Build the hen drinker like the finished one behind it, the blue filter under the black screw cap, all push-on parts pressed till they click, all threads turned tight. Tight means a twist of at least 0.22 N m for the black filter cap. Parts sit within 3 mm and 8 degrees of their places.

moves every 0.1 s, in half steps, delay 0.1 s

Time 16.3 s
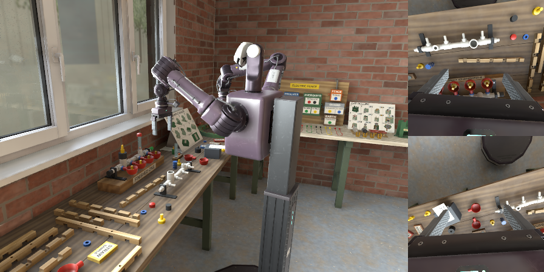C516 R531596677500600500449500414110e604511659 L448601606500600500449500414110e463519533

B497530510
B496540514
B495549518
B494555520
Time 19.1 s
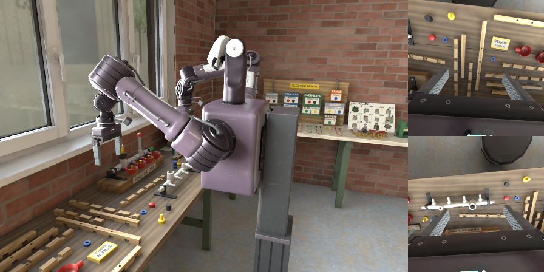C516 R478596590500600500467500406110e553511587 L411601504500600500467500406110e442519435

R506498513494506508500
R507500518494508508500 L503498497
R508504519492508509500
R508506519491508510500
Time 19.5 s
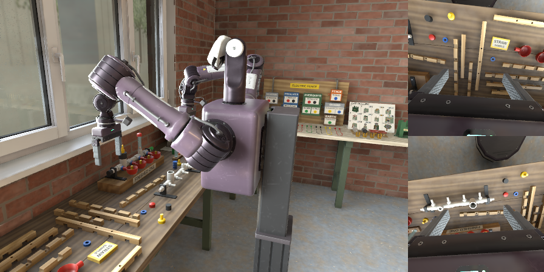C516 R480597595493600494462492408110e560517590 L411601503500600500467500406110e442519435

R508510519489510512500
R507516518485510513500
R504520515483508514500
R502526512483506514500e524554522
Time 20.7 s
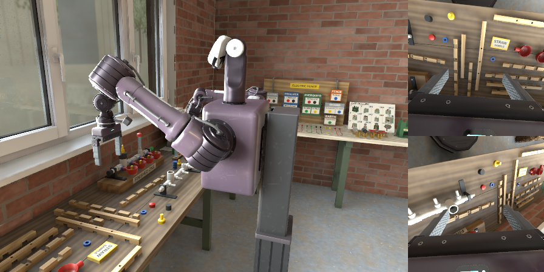C516 R471618593468584456468446422110e568553604 L411601503500600500467500406110e442519435

R451538434491478508500e440562519
R450534430492476506500e432554518
R450530430497474505500e423536514
R451526432502470506500e417516512
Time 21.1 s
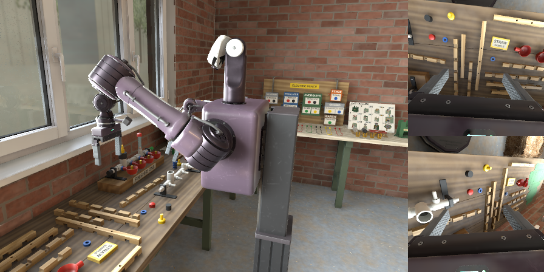C516 R459627579472578444485439423110e555566608 L411601503500600500467500406110e442519435

R456524435505468503500e410504507
R463520443511470501500e412496500
R469518453517470502500e414488496
R472516463520470502500e417474494
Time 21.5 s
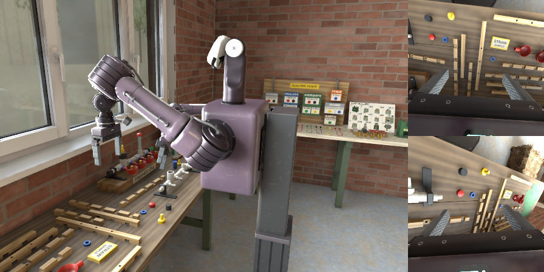C516 R449632566485581443505444418110e537568610 L411601503500600500467500406110e442519435

R475512476521472501500e422464487
R477506491524476501500e429460481
R480504501527478501500e437456480
R482502513530480501500e445450478
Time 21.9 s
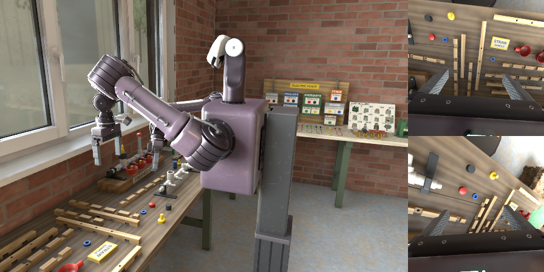C516 R443635562495590456523458412110e521560608 L411601503500600500467500406110e442519435

R484496521530482501500e450448474
R483492530528484500500e454450473
R484488534527486501500e461452472
R487486534524488501500e470454473
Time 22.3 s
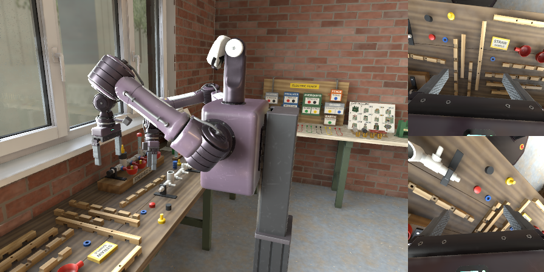C516 R439635568500597477536478409110e510549603 L411601503500600500467500406110e442519435

R490482535524490501500e474460475
R491482533521494501500e478466477
R493484529517496502500e483470480
R494484524514496501500e486476483
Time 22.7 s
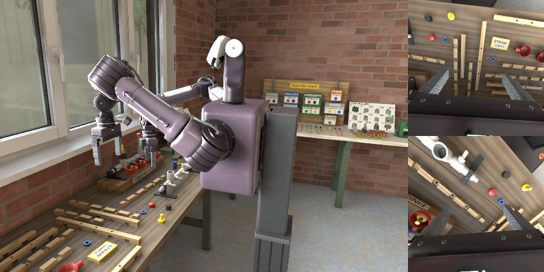C516 R436631577500600494542495409110e506538597 L411601503500600500467500406110e442519435

R496486517511496501500e486486486
R499492508e490492491
R501496502503500500500
hold
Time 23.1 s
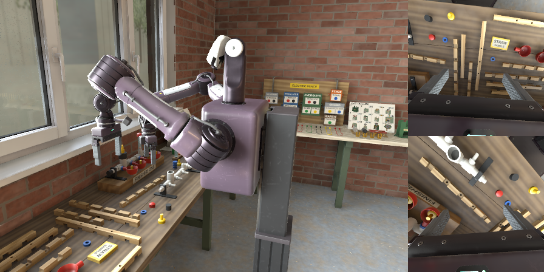C516 R435629580500600499544500410110e505536596 L411601503500600500467500406110e442519435

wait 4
R503496495
hold
hold
R489506468498500504460 L494516474500520500472
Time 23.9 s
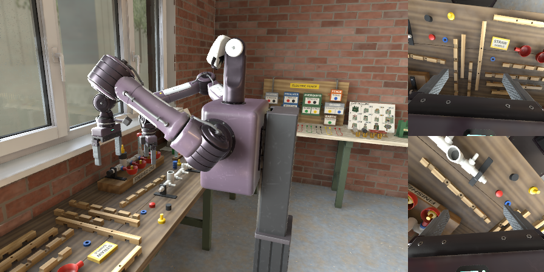C516 R435629580500600500544500410110e505535596 L411601503500600500467500406110e442519435

R473514434495500509460 L485536447500542500500
R460522405493500514460 L476552424502560499500
R452526386493500516500e454518476 L470562411502574499500e495512447
R450528380491500518460e449520470 L469566406500580500500e494518445
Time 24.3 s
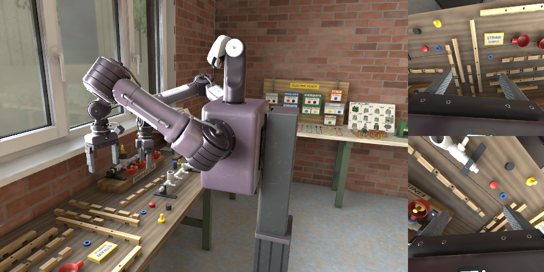C516 R430632568494600497543500410105e500538594 L408608494500600500442500419088e440521427

R450526380490500519460e448526468 L472566407501582502500e484542438
R450528383491500520500e445528462 L472568407501582502500e482556434
R448528382491500520500e444530455 L469568406500582500500e485556442
R448526382490500519500e442534449 L469566406498584501500e491554445
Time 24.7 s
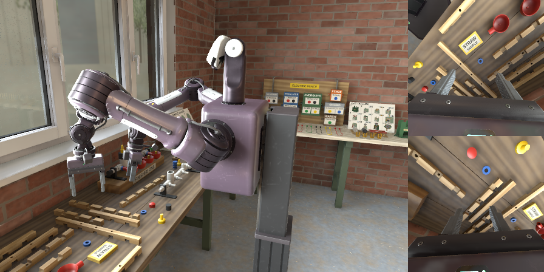C516 R416640538478597490543500410050e486544585 L399625471501600501403501476082e437532409

R451528382490500519500e445536444 L470566405498584501500e494560445
R451528382490500519500e448538437 L469566406500582500500e497562450
R450528383491500520500e449542433 L470568408500582500500e501560455
R448530384491500520500e453548427 L470568408500584503500e504558461
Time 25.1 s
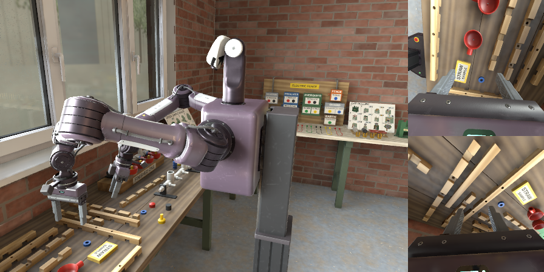C516 R406646515467593484543500410050e477550575 L392639452501600500405501531082e437541399

R450536390490500519500e460552424 L470566411500582503500e504556468
R456546404491500518500e468556428 L473560418500576500500e505550475
R465552420493500516500e476560434 L478552427500568500500e503538485
R475546445494500515500e487550453 L484538446498550501500e499532496
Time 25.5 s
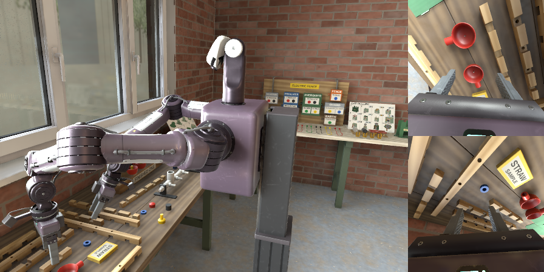C516 R394654490455586478543499410050e468561559 L385654432501600500440500580082e438554390

R486532470496500511500 L490522466498532501500e497522500
R494514489 L497508487500518500500e499512498
hold
R503500503 L503498500
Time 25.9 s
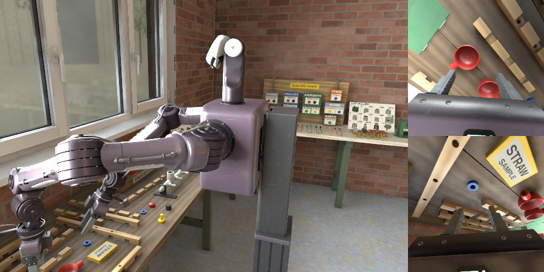C516 R390662481449582475543500410050e466568552 L382660423501600500464500593082e439558388

hold
hold
hold
R504498505 L504496502
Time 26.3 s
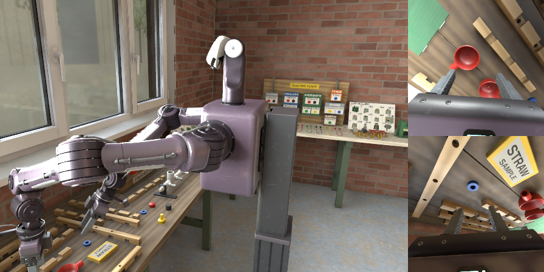C516 R390662481449582475543500410050e466568552 L382661423501600500465501594082e439558388

R504498507 L507494502
hold
hold
hold
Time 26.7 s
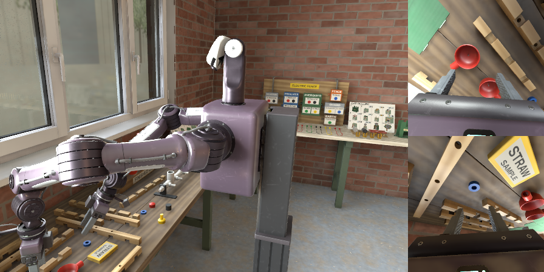C516 R390662482449582475543500410050e466568552 L382660423501600500465501593082e439558388

R503534500
R503566503
R503566503e501544476
R503550500 L503498503
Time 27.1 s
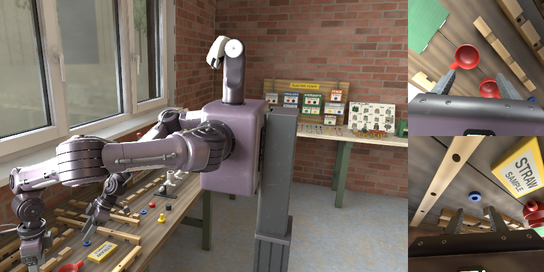C516 R390672482449582475543500410050e466574551 L382660423501600500465501594082e439558388

R503528500
R504510502500500503460
R504500502500500503460
R504500502500500500460
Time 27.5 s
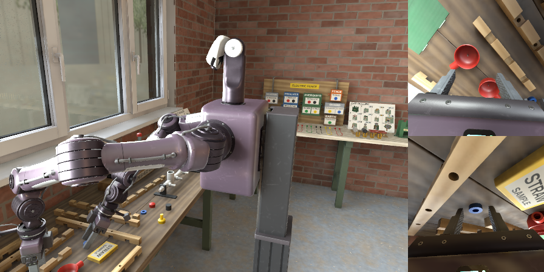C516 R390677482448582475543500410050e466578548 L382660423501600500465501594082e439558388

L503498500
R501500502500500500464
hold
hold
hold
